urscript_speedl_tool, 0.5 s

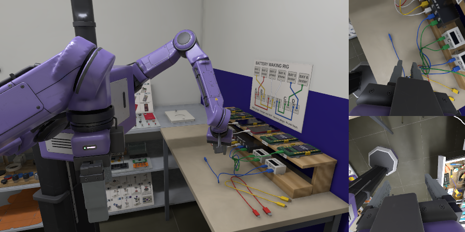R -129 241 332, 0 100 0, 21 0 -98, 94. L 192 429 873, 17 86 48, 94 1 -35, 26. Base. Camera 556, 0 30 95, 100 1 0

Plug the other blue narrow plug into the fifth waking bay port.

speedl(in_tool([0.000, 0.000, 0.000, 0.00, 0.00, 0.00]), a=5) # right
rq_move(0) # right
speedl(in_tool([0.135, -0.098, 0.111, 0.36, -0.09, -0.66]), a=5) # left
rq_move(185) # left
set_base([0.000, 0.000, 0.000])
